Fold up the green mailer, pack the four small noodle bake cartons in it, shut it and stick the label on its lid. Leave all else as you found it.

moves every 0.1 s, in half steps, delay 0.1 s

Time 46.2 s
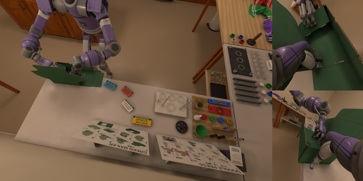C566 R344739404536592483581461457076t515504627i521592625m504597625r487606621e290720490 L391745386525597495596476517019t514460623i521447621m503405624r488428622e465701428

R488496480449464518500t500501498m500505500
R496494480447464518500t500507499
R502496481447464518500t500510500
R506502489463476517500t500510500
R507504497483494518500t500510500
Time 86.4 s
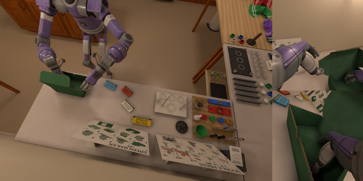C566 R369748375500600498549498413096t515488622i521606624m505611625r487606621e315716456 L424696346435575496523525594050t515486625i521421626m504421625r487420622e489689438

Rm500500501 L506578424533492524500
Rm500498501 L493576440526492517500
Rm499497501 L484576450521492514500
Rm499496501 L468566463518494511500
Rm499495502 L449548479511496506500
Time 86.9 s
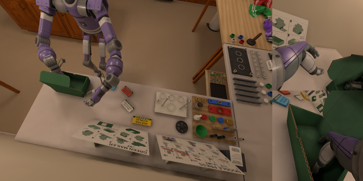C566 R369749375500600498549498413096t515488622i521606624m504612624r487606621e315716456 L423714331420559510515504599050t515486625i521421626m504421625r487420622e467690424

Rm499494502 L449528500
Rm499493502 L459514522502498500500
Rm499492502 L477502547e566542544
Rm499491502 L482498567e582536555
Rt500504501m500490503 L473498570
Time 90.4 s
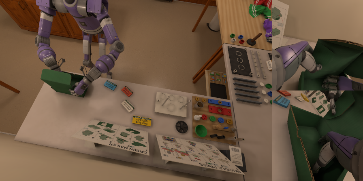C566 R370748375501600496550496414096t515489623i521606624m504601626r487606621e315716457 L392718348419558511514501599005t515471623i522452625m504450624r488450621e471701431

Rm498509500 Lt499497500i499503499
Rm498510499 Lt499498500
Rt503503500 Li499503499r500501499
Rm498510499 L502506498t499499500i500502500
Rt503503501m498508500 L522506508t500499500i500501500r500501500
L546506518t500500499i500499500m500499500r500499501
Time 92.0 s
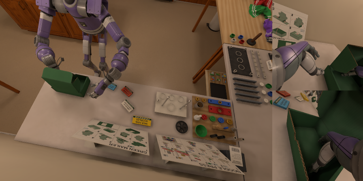C566 R369742375500600499549499413096t517492623i521606624m503607625r487606621e314714455 L428717348424563513518502598054t515491625i521422626m504424625r488422622e485696438

R488408545e469472496 L526492550480534447500t500507500m500490500
R483440569e456490517 L518492553479536445500t500500499
R482464585 L511492557479536443500t500496500r500498500
R485478592502502498500 L508494553479534445500t500496500
R497486580503514495500 L505496536487524462500
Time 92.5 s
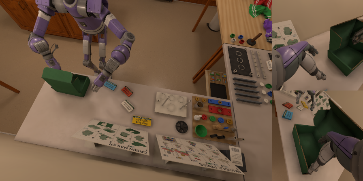C566 R366722388500600499549499413096t516488623i521606624m504606625r487606621e306709456 L436715361466593515548503588080t515502624i521407626m504407625r488406621e493688441

R509492557504528491500 L501498514495510487500
R520496539505546485500
R525498526506560480500
R532498516506570478500
R536498507506570478500 L500502500
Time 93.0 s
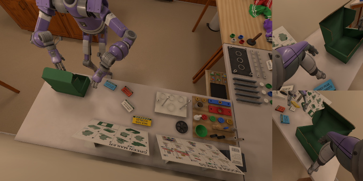C566 R368719403510599500520498402096t516488623i521606624m504606625r487606621e306715461 L437715366483598512557500582078t515500625i521407626m504407625r488406621e495685442

R525500501503544485500
hold
R500502500500504500500
hold
hold
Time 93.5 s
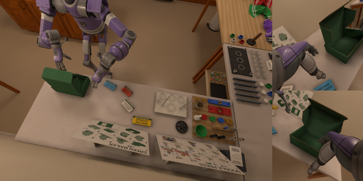C566 R374719404521598497486500401096t516488623i521606624m504606625r487606621e316719459 L437715366483598512557500582078t515500625i521407626m504407625r488406621e495686442

hold
hold
L500498502
R500498500
L500498502
R500500502
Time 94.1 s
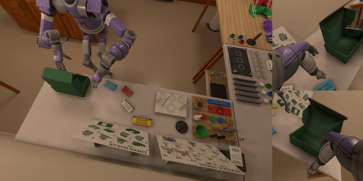C566 R374719404520598497486500401096t516488623i521606624m504606625r487606621e316719459 L437715366483598512557500582078t515500625i521407626m504407625r488406621e495685443

hold
hold
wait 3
B500502499
B500506498
B500510497
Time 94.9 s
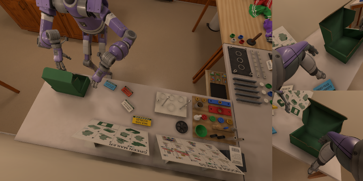C566 R374719404520598497486500401096t516488623i521606624m504606625r487606621e316719459 L437714366483598512557500582078t515500625i521407626m504407625r488406621e495685443

B501513496
B501517495
B501520494
B501523493
B501526492
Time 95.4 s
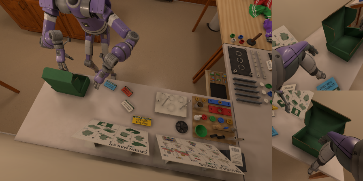C566 R379719403520598497484500401096t516488623i521606624m504606625r487606621e322719459 L442715364483598512558500581078t515500625i521407626m504407625r488406621e501685439

B501528492
B501531491
B501533490
B501535489
B502537488
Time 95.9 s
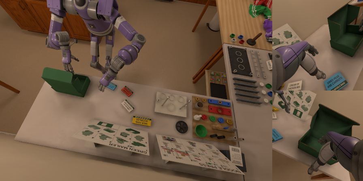C566 R389719400520598496482500402096t516488623i521606624m504606625r487606621e335719458 L451715360483598513561500579078t515500625i521407626m504407625r488406621e513685433

B502538488
B502539488
B501541488
B501540488
B502541488
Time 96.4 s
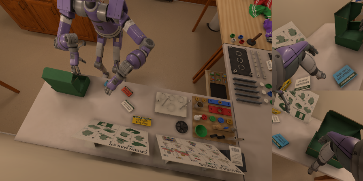C566 R405719395520598495477500403096t516488623i521606624m504606625r487606621e352719455 L465715352484598513564500577078t515500625i521407626m504407625r488406621e529685423

B502540488
B502540487
B502538488
B502537489
B501535490
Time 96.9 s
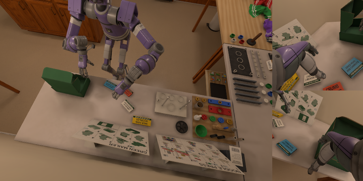C566 R420719390520598494472500404096t516488623i521606624m504606625r487606621e370719452 L478715344485598514568500573078t515500625i521407626m504407625r488406621e545685412

B501534489
B501532490
B501529491
B501526492
B501523493
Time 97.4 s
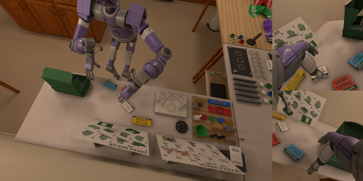C566 R432719385519598494469500405096t516488623i521606624m504606625r487606621e384719449 L488715337485598515570500571078t515500625i521407626m504407625r488406621e558685402

B501521494
B501517495
B501513496
B500510497
B500507498
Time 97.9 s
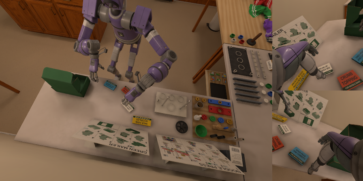C566 R439719382519598493467500406096t516488623i521606624m504606625r487606621e393719447 L494715333485598515572500569078t515500625i521407626m504407625r488406621e565685396

hold
hold
hold
hold
hold
